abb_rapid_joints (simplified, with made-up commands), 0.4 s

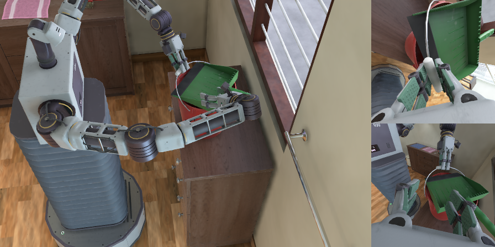R joints 104 31 -104 49 -17 103 -84, 649 -155 405, -43 75 -50, 90 41 -17, 71. L joints -34 135 36 118 128 -33 92, 563 116 316, 33 -48 -81, 65 -51 57, 20. Torso joints 457. Camera 396 -1232 1625, 8 61 -78, 99 -14 0
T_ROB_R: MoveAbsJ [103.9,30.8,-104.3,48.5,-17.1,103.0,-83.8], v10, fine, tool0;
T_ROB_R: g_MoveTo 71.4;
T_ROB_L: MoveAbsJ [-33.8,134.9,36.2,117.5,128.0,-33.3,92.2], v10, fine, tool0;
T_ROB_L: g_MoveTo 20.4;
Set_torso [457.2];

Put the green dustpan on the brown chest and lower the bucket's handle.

T_ROB_R: MoveAbsJ [99.9,32.0,-104.7,46.9,-8.1,97.2,-74.6], v80, fine, tool0;
T_ROB_R: g_MoveTo 65.2;
T_ROB_L: MoveAbsJ [-34.2,135.4,37.0,116.6,128.9,-34.2,92.0], v20, fine, tool0;
T_ROB_L: g_MoveTo 18.6;
Set_torso [458.6];
